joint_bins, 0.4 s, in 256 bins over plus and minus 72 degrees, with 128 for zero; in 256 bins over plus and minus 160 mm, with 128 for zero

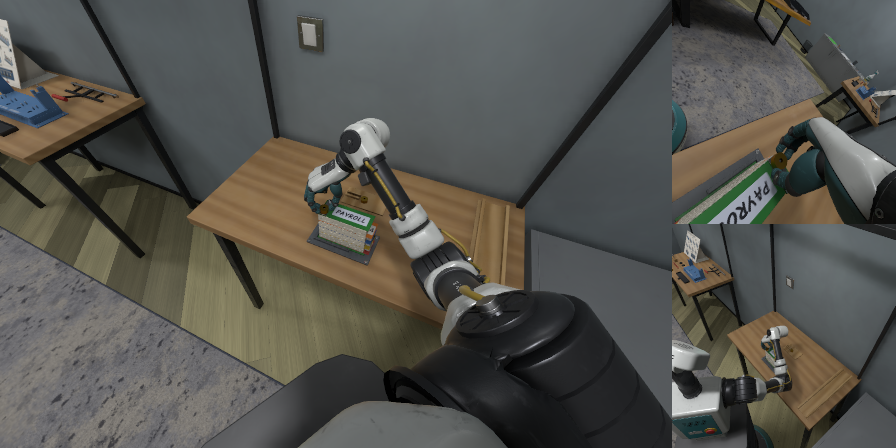R joints 26 33 101 64 -98 -42, 494 -315 137, 0 -1 -100, 51 86 -1, 21, tips 15 30 124, 24 66 125, 6 64 125, -10 40 66, -21 39 60. Torso joints 360. Base. Head -34 49. Camera 75 -59 661, 52 -36 -77, -56 -83 1

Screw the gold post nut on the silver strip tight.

120 131 138 121 139 148 27 128 134 126 127 126 128 128 126 127 128 128 126 128 128 126 128 128 128 128 128 128
